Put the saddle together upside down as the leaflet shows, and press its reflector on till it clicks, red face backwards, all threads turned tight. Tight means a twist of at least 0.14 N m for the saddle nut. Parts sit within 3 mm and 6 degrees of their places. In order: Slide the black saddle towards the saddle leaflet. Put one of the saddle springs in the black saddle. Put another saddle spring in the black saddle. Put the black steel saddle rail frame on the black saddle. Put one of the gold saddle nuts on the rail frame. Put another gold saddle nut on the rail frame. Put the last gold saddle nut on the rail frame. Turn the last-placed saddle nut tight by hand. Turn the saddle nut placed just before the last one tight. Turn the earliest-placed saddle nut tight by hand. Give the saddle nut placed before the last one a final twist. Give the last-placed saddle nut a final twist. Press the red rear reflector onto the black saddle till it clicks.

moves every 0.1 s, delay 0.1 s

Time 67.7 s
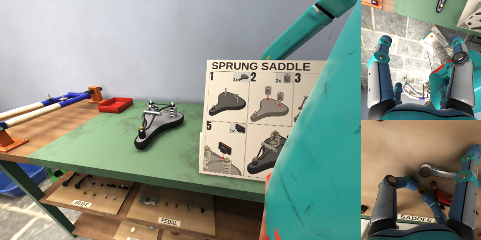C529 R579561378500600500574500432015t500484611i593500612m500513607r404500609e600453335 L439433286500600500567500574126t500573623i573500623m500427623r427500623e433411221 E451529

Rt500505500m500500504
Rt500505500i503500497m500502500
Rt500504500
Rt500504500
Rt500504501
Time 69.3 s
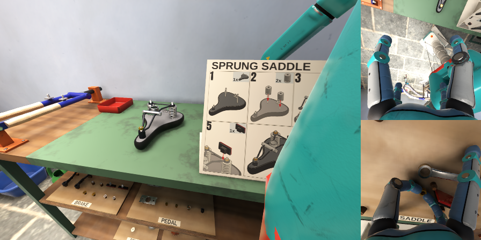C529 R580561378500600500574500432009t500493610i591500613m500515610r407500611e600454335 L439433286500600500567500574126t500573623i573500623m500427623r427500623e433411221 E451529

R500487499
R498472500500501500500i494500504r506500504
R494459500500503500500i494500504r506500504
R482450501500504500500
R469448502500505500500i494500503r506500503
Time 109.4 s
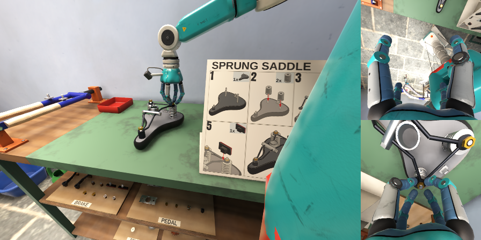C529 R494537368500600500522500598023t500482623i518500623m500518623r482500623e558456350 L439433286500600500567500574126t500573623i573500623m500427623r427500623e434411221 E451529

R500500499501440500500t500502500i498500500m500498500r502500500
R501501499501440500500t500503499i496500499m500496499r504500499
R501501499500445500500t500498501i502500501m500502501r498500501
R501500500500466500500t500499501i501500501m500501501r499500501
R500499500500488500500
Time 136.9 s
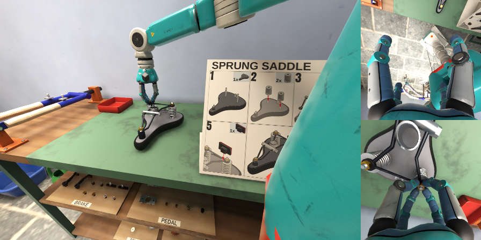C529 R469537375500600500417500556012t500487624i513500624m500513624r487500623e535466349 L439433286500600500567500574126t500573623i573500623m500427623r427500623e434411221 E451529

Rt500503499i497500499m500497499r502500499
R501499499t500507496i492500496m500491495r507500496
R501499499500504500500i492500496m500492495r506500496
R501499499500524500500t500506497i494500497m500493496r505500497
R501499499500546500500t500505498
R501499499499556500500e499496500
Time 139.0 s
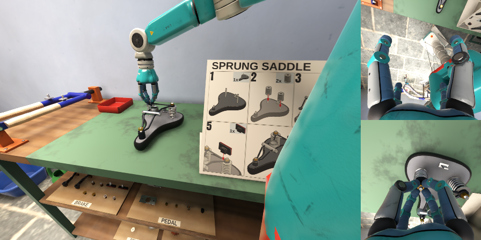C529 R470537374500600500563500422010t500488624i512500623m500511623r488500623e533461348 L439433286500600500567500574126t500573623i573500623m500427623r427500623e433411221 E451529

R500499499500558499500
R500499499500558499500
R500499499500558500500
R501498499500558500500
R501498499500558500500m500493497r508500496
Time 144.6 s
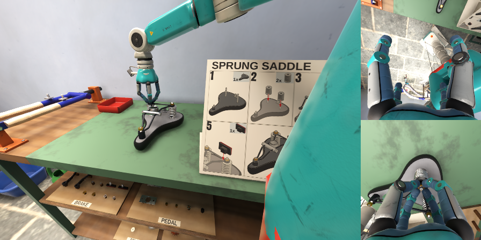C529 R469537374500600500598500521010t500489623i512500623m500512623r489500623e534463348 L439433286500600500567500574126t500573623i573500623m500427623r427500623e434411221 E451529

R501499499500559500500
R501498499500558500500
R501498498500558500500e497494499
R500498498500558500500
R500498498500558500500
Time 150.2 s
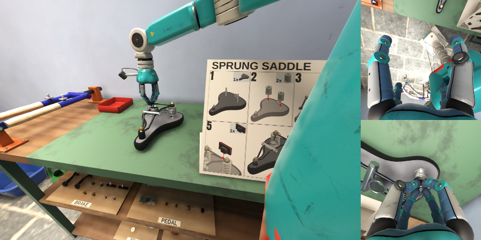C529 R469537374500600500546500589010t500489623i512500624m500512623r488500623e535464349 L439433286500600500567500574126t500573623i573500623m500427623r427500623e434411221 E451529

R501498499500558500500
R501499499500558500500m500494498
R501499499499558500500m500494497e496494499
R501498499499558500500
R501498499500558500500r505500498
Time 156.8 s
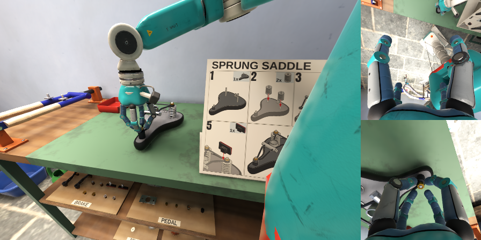C529 R471543330500600500400500493022t500482623i518500623m500518623r481500623e535463349 L439433286500600500567500574126t500573623i573500623m500427623r427500623e434411221 E451529

R501501499t500505500i496500500m500496500r505500500
Rt500503501m500498501r503500501
Rt500503501i498500501m500498501r503500501
Rt500504500i496500501m500497501r505500500
Rt500505500i496500500m500496500r503500500
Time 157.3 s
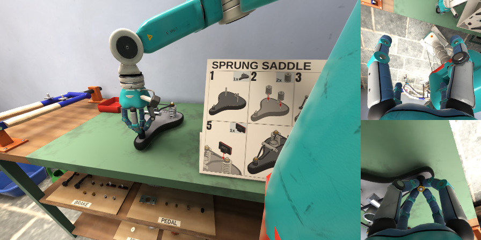C529 R471545330500600501400500493014t500487623i514500623m500514623r486500623e535464349 L439433286500600500567500574126t500573623i573500623m500427623r427500623e434411221 E451529

Rt500503500i500500499m500495500r500500499
Rt500503498i495500497m500495497r506500497
R500499500500504500500t500504497i492500496m500493496r509500495
R500499500500524499500r509500496
R500499499500546499500i493500497
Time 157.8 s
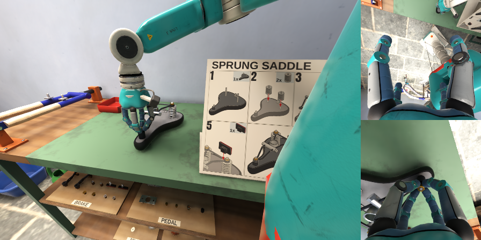C529 R471545330500600501400500495010t500489623i512500623m500512623r488500623e535464349 L439433286500600500567500574126t500573623i573500623m500427623r427500623e434411221 E451529

R500499499500556500500t500503498i495500498m500496498r505500498
R501498500500558500500
R501498500500559500500m500495497r506500497e500499500
R501499500500559500500t500504498i494500497m500494497r507500497
R501499500500558500500i493500497
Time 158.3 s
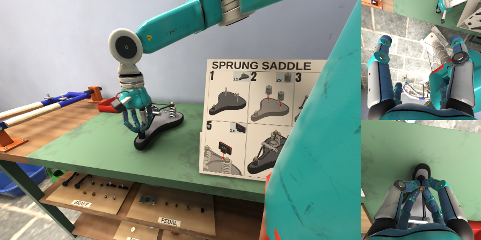C529 R471545330501600500442500581010t500489623i512500623m500512623r488500623e535465349 L439433286500600500567500574126t500573623i573500623m500427623r427500623e434411221 E451529

R501498500500558500500
R501498500500558500500e500499500
R501499500500558500500
R501499500500558500500
R501498500500559500500
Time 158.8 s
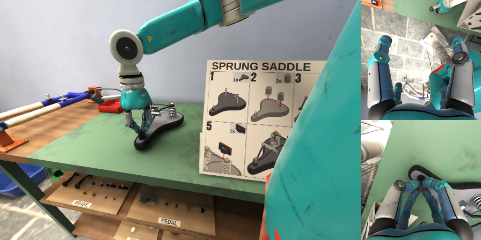C529 R471545330500600501545499589010t500489623i512500623m500512623r488500623e535465349 L439434286500600500567500574126t500573623i573500623m500427623r427500623e433411221 E451529

R501498500500559499500e499499500
R501499499500558499500
R501498499500558500500
R501498499500558500500
R501499499500558500500e499500500
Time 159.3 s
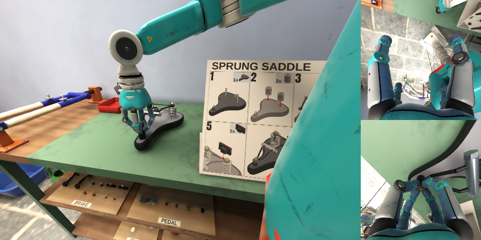C529 R471545330500600501600500500010t500489623i512500623m500512623r488500623e535466349 L439434286500600500567500574126t500573623i573500623m500427623r427500623e433411220 E451529

R500498499500558500500
R501498499500558500500i495499497m500496498r505499498
R500498500500559500500t500504498r504499498
R500498499500559500500r505499498e500500500
R501498499500558500500t500505498i494499497m500494497r506499497
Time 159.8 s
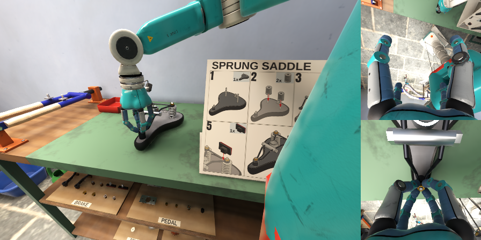C529 R471545330500600501545501411010t500489623i512500623m500512623r488500623e536466349 L439433286500600500567500574126t500573623i573500623m500427623r427500623e434411220 E451529

R501498499499558500500i493499497r506499497
R500498499499555500500t500504498i495499498m500495498r505499498
R500498499500539499500t500501499i498500499m500499499r502500499e499498500
R500498499500518500500t500499500i501500500m500501500r499500500
R500497499500485500500t500498500i502500500m500502500r498500500
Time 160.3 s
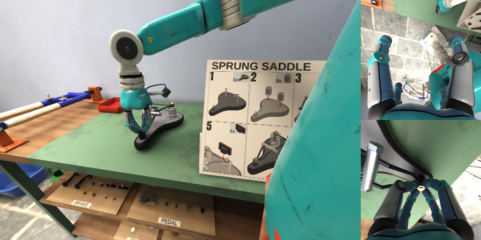C529 R471545330500600500451501413010t500489623i512500623m500512623r488500623e536467349 L439433286500600500567500574126t500573623i573500623m500427623r427500623e433411220 E451529

R501497499500455500500t500497500i503500500m500504500r496500500
R501496499500443501500t500496500i504500500m500505500r495500500
R501496499500441501500m500503500r496500500
R501497500501441500500t500497500i502500500m500502500r497500500e499496500
R501498500501441500500
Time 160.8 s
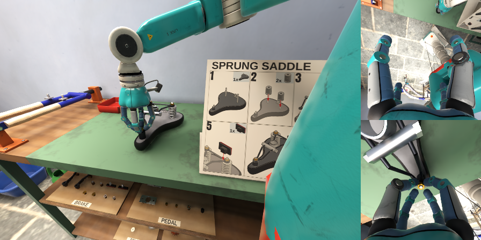C529 R471544330500600500522500402020t500484623i517500623m500517623r483500623e536466349 L439433286500600500567500574126t500573623i573500623m500427623r427500623e434411221 E451529

R500498499500440500500
R500498499500440501500
R501499500500441501500
R501499500500441500500e499498501
R501498499500441500500
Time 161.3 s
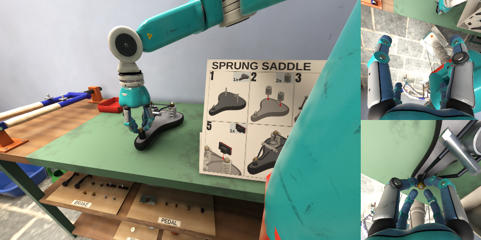C529 R471544330500600500597500477022t500482623i517500623m500517623r482500623e536466349 L439433286500600500567500574126t500573623i573500623m500427623r427500623e434411221 E451529

R500498499500441501500
R501499500500441501500
R501499500500440501500e498497499
R501498499500440501500
R500498499501441500500
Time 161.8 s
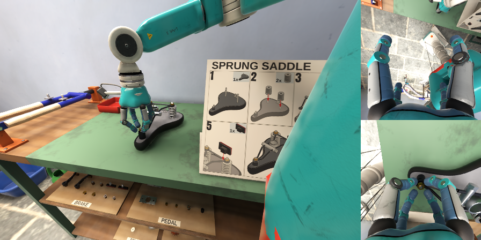C529 R471544330500600500563500578022t500482623i517500623m500517623r482500623e535464349 L439433286500600500567500574126t500573623i573500623m500427623r427500623e433411221 E451529

R501499500501441500500
R501499500500441500500
R501500499500441500500
R500500499500441501500t500501500i499500500r501500500
R500500499500440501500t500504498i494500497m500495498r506500497e498498499
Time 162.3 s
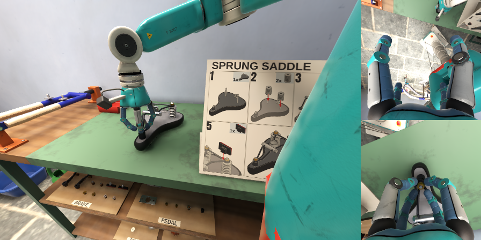C529 R471544330501600501458500591022t500482623i517500623m500517623r482500623e535465349 L439433286500600500567500574126t500573623i573500623m500427623r427500623e433411221 E451529

R501500500500440500500t500502500i499500500m500499501r502500500
R501500499500441500500t500503499i496500498m500496499r505500498
R501501499500445500500t500503498i496500498m500496498r505500498
R500500499500465501500t500499501i501500501m500501501r499500501
Rt500498501
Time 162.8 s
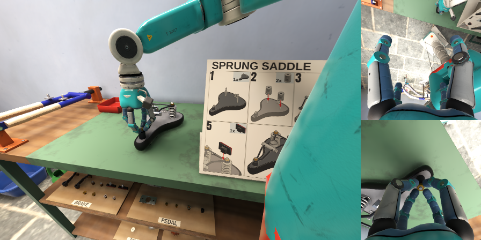C529 R471545330501600500400501504014t500486622i513500621m500514622r487500622e535465349 L439433286500600500567500574126t500573623i573500623m500427623r427500623e434411221 E451529

R501499499500498500500i504500502r496500502
R501499500i502500501r498500501
Rr499500500
Rt500504500i496500500m500495500r504500500
Rt500505500i495500500m500494500r505500500
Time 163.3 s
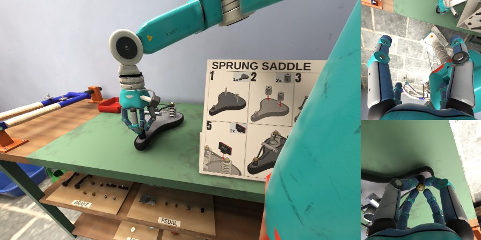C529 R471545330500600500400500492019t500484623i516500623m500516624r484500623e535465349 L439433286500600500567500574126t500573623i573500623m500427623r427500623e434411221 E451529

Ri495500500r505500500
Rt500503500i494500500m500494499r505500500
Rt500502499i496500498m500496498r503500498
Rt500505497i492500495m500492495r508500495
R501499499500504500500
R501499499500525500500i493500496m500493496r507500496
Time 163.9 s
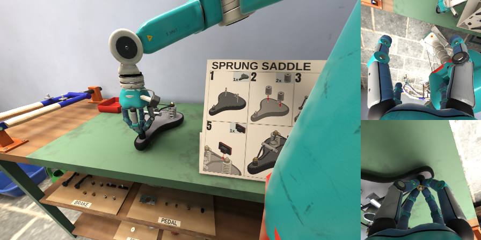C529 R471545330500600500400500493010t500488623i512500624m500511624r488500623e535465349 L439433286500600500567500574126t500573623i573500623m500427623r427500623e434411221 E451529

R502499499500546500500i494500497
R502498499500556500500r506500497e500498499
R502498500500558499500
R501498500500558499500
R501498499500558500500
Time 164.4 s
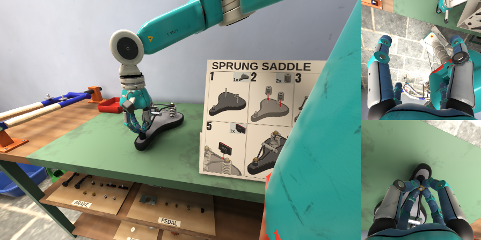C529 R471545330500600500425500566010t500488623i512500623m500511623r488500623e535465349 L439433286500600500567500574126t500573623i573500623m500427623r427500623e433411220 E451529

R501498499500558500500
R501499500500559500500e500499501
R500498499500559500500
R501498499500558500500
R500498500500558500500
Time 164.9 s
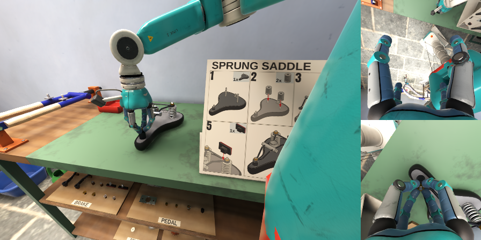C529 R471545330500600501525499597010t500488623i512500623m500511623r488500623e536465349 L439433286500600500567500574126t500573623i573500623m500427623r427500623e434411221 E451529

R500498500500558500500
R500498500500558500500e500500500
R501498500500559500500
R501498500500559500500
R501498499500558500500
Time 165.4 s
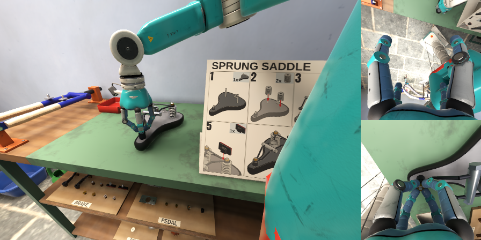C529 R471545330500600501598500521010t500488623i512500623m500511623r488500623e536466349 L439433286500600500567500574126t500573623i573500623m500427623r427500623e433411221 E451529

R501498500499558500500e499498500
R501498500499558500500
R501498500500558499500
R501498500500559499500
R500498500500559500500
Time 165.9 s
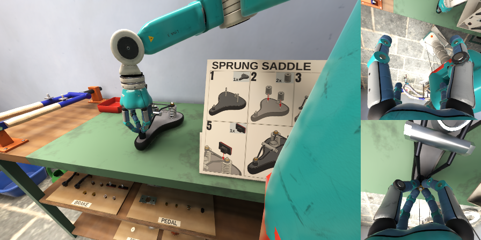C529 R471545330500600500564500423010t500488623i512500623m500511623r488500623e536466349 L439433286500600500567500574126t500573623i573500623m500427623r427500623e434411221 E451529

R501498500500558500500
R501498500500558500500
R501498500500555499500t500503499i496499498m499495498r505499498e500500500
R501498499500540499500t500501499i499500499m500498499r502500499
R500498499500518500500t500499500i501500500m500501500r499500500
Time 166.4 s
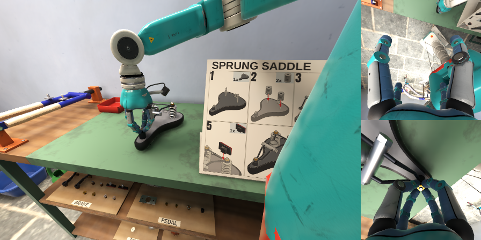C529 R471545330500600500462500408010t500488623i512500623m500512623r488500623e537468349 L439433286500600500567500574126t500573623i573500623m500427623r427500623e434411221 E451529

R501497499500484500500t500498500i502500500m500502500r498500500
R501497499500455500500t500497500i503500500m500503500r496500500
R500496499500443501500t500496500i504500500m500504500r496500500
R500496499500441501500e499495500
R501497500500441500500t500498500m500503500e500495500
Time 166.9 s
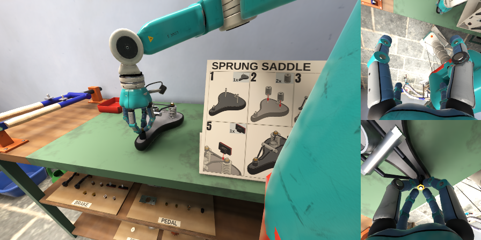C529 R471545330500600500499500400017t500485623i515500623m500515624r485500623e537467349 L439434286500600500567500574126t500573623i573500623m500427623r427500623e433411221 E451529

R501497500500441500500t500499500
R501498499500441501500i501500500r499500500
R501499499501440501500
R501499499501440501500e498497500
R500499499500441500500
